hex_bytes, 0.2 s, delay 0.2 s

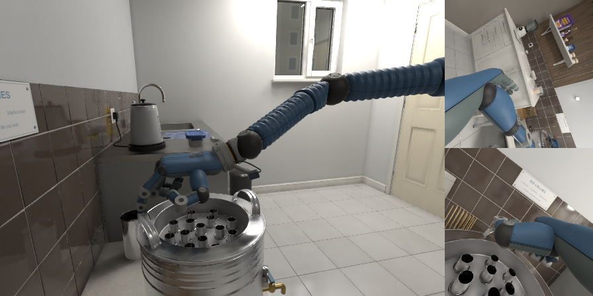R -178 308 572, -49 87 -8, -84 -50 -21, 0, tips 103 83 94, 37 116 200, 9 65 103, -18 60 94. L 848 183 112, -91 -7 41, 41 -29 86, 154, tips 26 17 196, 37 -167 199, 7 -168 200, -22 -169 194. Camera 620, 0 22 98, 100 2 0

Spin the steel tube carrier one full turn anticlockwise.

9EA778792851840799FFF8008008008127FC7F3800800800800800800800800800800800800000800800800800800800800800800800800800
